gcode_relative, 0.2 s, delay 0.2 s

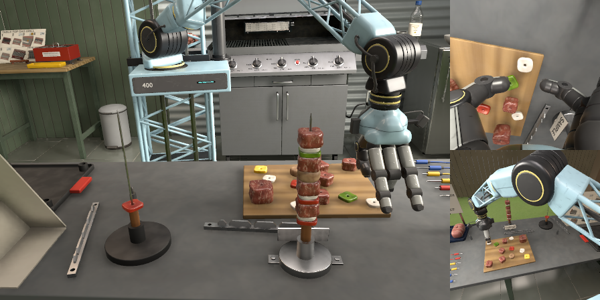R 743 523 874, -1 -1 -100, 100 4 -1, 47, tips 0 -36 158, 30 125 157, 0 34 161, -30 122 159. Base. Camera 1487 181 1278, -92 1 -38, 3 100 -5

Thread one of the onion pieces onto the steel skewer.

G91 G1 X0.3 Y0.0 Z-0.1 A0.1 B0.1 C0.0 S47.2
